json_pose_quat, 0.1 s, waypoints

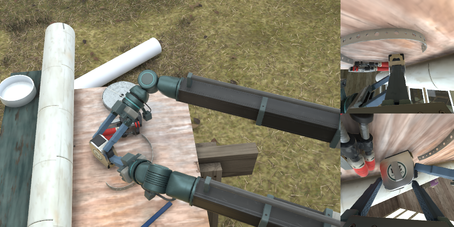R 955 61 69, 34 82 -45, -76 53 39, 76. L 899 93 48, 76 -35 -54, 41 91 -1, 0. Camera 495 651 1070, 23 -59 -77, -93 -36 0
{"right": {"position": [0.955, 0.061, 0.069], "rotation": [0.360, -0.304, 0.796, 0.379], "gripper": 0.076}, "left": {"position": [0.899, 0.093, 0.048], "rotation": [0.467, 0.181, 0.859, -0.106], "gripper": 0.000}}

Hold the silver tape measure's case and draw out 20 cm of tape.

{"right": {"position": [0.954, 0.061, 0.067], "rotation": [0.366, -0.306, 0.795, 0.375], "gripper": 0.073}, "left": {"position": [0.899, 0.093, 0.049], "rotation": [0.460, 0.181, 0.863, -0.103]}}
